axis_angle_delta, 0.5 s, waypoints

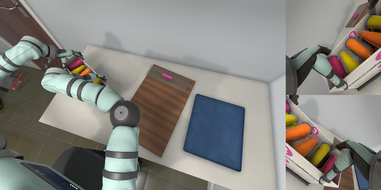R 477 139 202, 0 0 -100, 94 -35 0, 81, tips 10 -16 100, 18 88 103, 4 88 105. L 547 328 201, 0 0 -100, -94 35 0, 81, tips 10 17 100, 19 -88 104, 4 -87 105. Base. Camera 304 -234 760, 36 22 -91, 43 -90 -5

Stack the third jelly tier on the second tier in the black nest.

right position: 0.0 0.1 -1.4; rotation: 0.32 -0.23 0.92 0.7; gripper: 7.7; thumb: -0.1 1.9 0.4; index: 0.0 -1.9 0.3; middle: 0.0 -1.7 0.1
left position: 0.1 0.0 -1.4; rotation: -0.19 -0.15 0.97 0.8; gripper: 7.7; thumb: -0.1 -1.8 0.4; index: -0.1 1.9 0.3; middle: 0.0 2.0 0.0
base: 0.0 0.0 0.0
